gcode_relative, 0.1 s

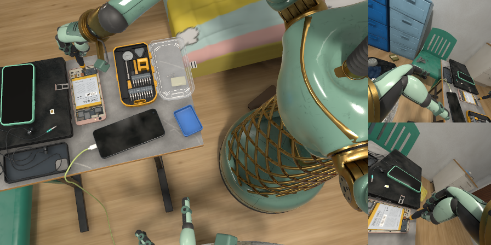R 543 -239 120, 10 -4 -99, 86 -49 11, 5, tips 12 31 104, 20 49 105, 5 47 105. L 425 166 212, 19 -87 -45, -88 -35 32, 81, tips 13 10 103, 18 -89 104, 3 -89 105. Camera 398 200 853, -7 -29 -95, -97 22 0

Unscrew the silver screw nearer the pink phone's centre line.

T1 G91 G1 X0.2 Y0.4 Z-0.4 A0.3 B-0.1 C-9.1 S0.0
